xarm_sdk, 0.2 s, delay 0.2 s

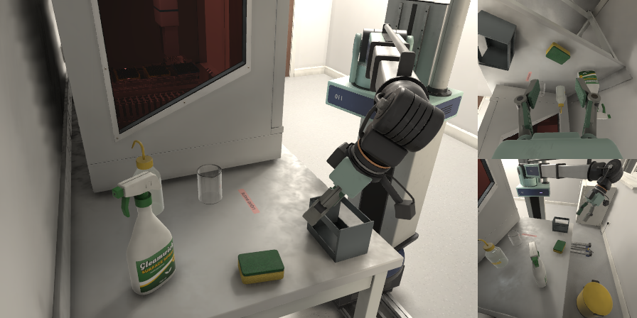R 744 403 236, 13 -46 -88, 97 25 1, 64. Camera 1197 771 646, -51 -71 -48, -81 59 0
arm.set_servo_cartesian([744.5, 402.9, 236.0, 179.4, 28.5, 104.1])
arm.set_gripper_position(566)

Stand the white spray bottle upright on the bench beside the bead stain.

arm.set_servo_cartesian([843.4, 342.5, 223.0, 179.6, 40.9, 104.1])
